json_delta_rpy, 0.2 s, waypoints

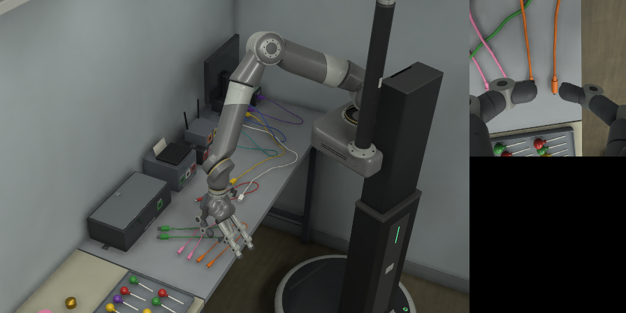R 178 565 73, -8 12 -99, -98 -16 6, 24, tips 0 -24 158, 30 124 157, 0 23 160, -30 124 157. Base. Camera -971 1521 1523, 60 -54 -60, -66 -75 1

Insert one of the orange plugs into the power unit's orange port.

{"arm": {"position": {"x": -18.4, "y": 19.6, "z": -7.6}, "rotation": {"roll": 0.4, "pitch": 0.4, "yaw": 3.2}, "thumb": {"thumb_x": 0.0, "thumb_y": -0.3, "thumb_z": 0.1}, "index": {"index_x": 0.0, "index_y": -0.3, "index_z": 0.6}, "middle": {"middle_x": 0.0, "middle_y": 0.1, "middle_z": -0.1}, "ring": {"ring_x": 0.0, "ring_y": 0.0, "ring_z": 0.5}}}
